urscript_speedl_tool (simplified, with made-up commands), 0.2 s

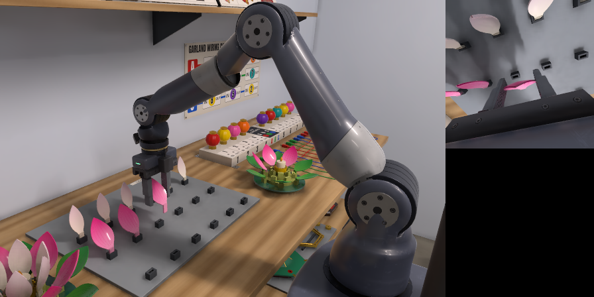R -149 444 846, 4 100 -3, 56 0 83, 51. Base. Camera 525, 1 34 94, 100 -4 0

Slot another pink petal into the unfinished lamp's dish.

speedl(in_tool([-0.079, 0.177, -0.077, 0.04, 0.01, 0.79]), a=5)
rq_move(148)
set_base([0.000, 0.000, 0.00])
